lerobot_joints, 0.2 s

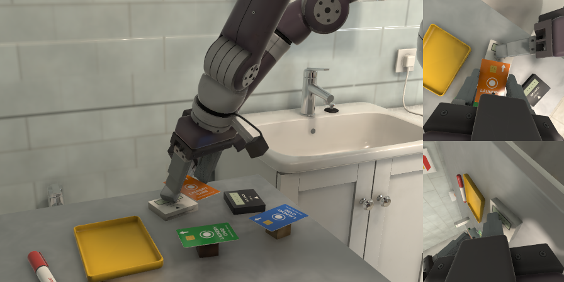R joints -18 85 34 23 92 45 -44, 581 138 908, 21 82 -54, -13 -52 -84, 0. L joints 5 27 72 55 67 13 -100, 534 180 961, 35 -18 -92, -51 -86 -3, 53. Torso joints 894. Camera 307 904 1296, 24 -91 -33, -97 -25 1
{"right_j1.pos": -17.7, "right_j2.pos": 84.5, "right_j3.pos": 34.1, "right_j4.pos": 22.8, "right_j5.pos": 92.4, "right_j6.pos": 45.2, "right_j7.pos": -44.4, "right_grip.pos": 0, "left_j1.pos": 4.7, "left_j2.pos": 26.8, "left_j3.pos": 72.2, "left_j4.pos": 54.7, "left_j5.pos": 67.0, "left_j6.pos": 12.9, "left_j7.pos": -99.8, "left_grip.pos": 56, "t1.pos": 894.5}

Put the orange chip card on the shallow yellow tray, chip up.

{"right_j1.pos": -17.9, "right_j2.pos": 85.5, "right_j3.pos": 33.6, "right_j4.pos": 23.0, "right_j5.pos": 91.7, "right_j6.pos": 44.5, "right_j7.pos": -43.8, "right_grip.pos": 0, "left_j1.pos": 7.8, "left_j2.pos": 33.0, "left_j3.pos": 59.8, "left_j4.pos": 61.5, "left_j5.pos": 55.6, "left_j6.pos": 16.6, "left_j7.pos": -95.4, "left_grip.pos": 46, "t1.pos": 894.4}
